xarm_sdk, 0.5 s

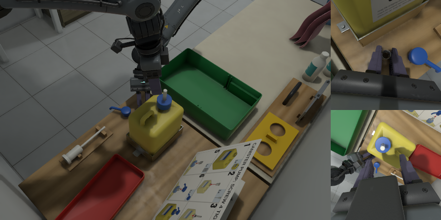R 464 -149 286, 14 12 -98, 77 -64 3, 60. L 369 -120 22, 53 -37 -76, -57 -82 0, 21. Base. Camera 849 -504 887, -40 42 -82, 65 75 7
right.set_servo_cartesian([464.1, -149.1, 286.2, 178.0, -10.6, 50.4])
right.set_gripper_position(545)
left.set_servo_cartesian([368.8, -120.4, 22.1, 179.9, -40.5, -34.4])
left.set_gripper_position(186)
base.move(0.0, 0.0, 0.0)

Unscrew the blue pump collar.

right.set_servo_cartesian([480.9, -124.8, 264.8, 178.5, -4.9, 30.0])
left.set_servo_cartesian([367.9, -120.2, 21.7, 179.9, -40.2, -34.4])
left.set_gripper_position(366)
base.move(0.2, -0.1, 0.0)
